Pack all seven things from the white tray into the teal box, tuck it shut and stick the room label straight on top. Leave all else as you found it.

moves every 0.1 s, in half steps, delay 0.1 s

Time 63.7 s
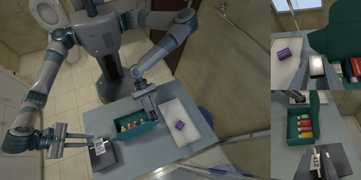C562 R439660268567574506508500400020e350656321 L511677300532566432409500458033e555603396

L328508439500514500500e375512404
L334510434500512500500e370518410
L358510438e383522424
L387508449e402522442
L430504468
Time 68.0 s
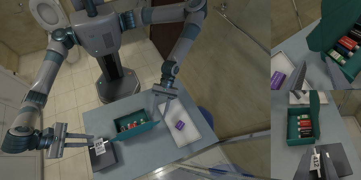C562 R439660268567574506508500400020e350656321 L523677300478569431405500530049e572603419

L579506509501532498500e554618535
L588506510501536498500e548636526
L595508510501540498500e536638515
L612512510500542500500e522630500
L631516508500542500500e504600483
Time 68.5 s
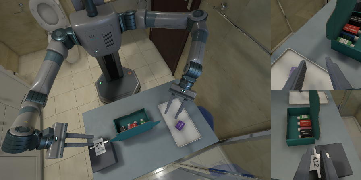C562 R439660268567574506508500400020e350656321 L540679301463570438414500551049e582623426

L630518505499532502500
L611516504497520501500
L575508501
L540502501498504499500
hold
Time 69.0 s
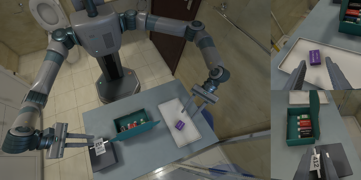C562 R439660268567574506508500400020e350656321 L562682302452569446425499566049e582638424

hold
hold
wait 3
L494498501
hold
hold
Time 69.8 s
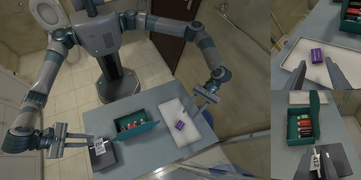C562 R439660268567574506508500400020e350656321 L564682302452569446425500566049e582638423

hold
hold
L485516487
L472536471
L459554457
L454562451
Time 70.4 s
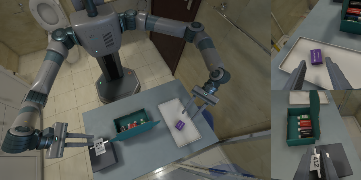C562 R439660268567574506508500400020e350656321 L562684300452569446425500566049e581639421

L457558456
L463548465
L476530479
hold
hold
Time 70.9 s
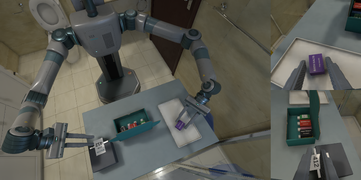C562 R439660268567574506508500400020e350656321 L554695291452569446425500566049e577644413

hold
hold
L499496502500500500484
hold
hold
hold
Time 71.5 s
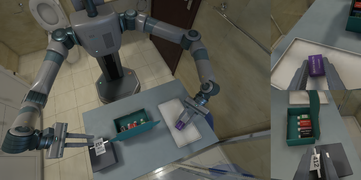C562 R439660268567574506508500400020e350656321 L553696291452569446425500566035e577645413

hold
L499498502
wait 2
L498464503500498500497
L494432505498496499500
L474416516499482497500
L452424530501468498500
L434434539500456500500e526416561
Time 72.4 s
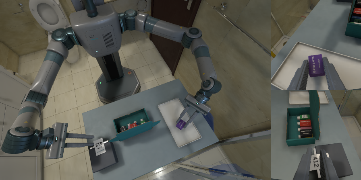C562 R439660268567574506508500400020e350656321 L553689291454569444423500564035e578640415

L429450539499454502500e515408552
L430464534499456502500e502404533
L432478531501458503500e491414516
L435482531501458503500e488434504
L435484528501456503500e487460491
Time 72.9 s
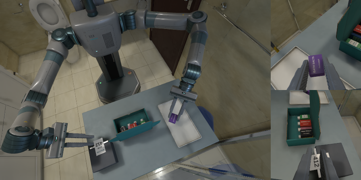C562 R439660268567574506508500400020e350656321 L540679298473569433407501538035e581622425

L428486520501454503500e482492466
L421490509499450502500e474518439
L415492500499446502500e466532418
L406496491497440501500e442534384
L387500480497430501500e405516349
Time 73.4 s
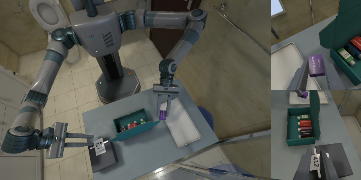C562 R439660268567574506508500400020e350656321 L525678301495570429400500507035e577620418

L377504471497432501500e374520328
L379508467497448501500e374518348
L403508472497468501500e400512392
L443506485e438510438
Le471506472
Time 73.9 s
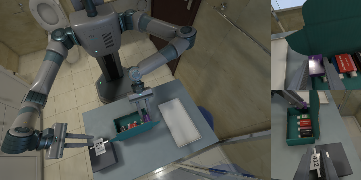C562 R439661267567574506508500400020e350656321 L503679296523569432405500468035e557623390

hold
L499498502
hold
L499500502
L502518497
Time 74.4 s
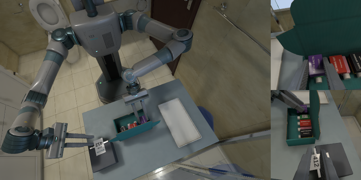C562 R439660268567574506508500400020e350656321 L500680295524569432406499466035e554623387

L504540491
L505556486
L505556486
L504542491
L502522497498500499509
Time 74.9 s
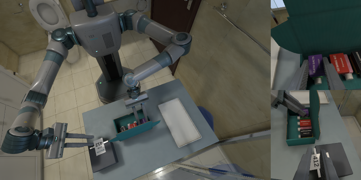C562 R439660268567574506508500400020e350656321 L500687292524569432406499466035e553628386

hold
hold
hold
hold
hold
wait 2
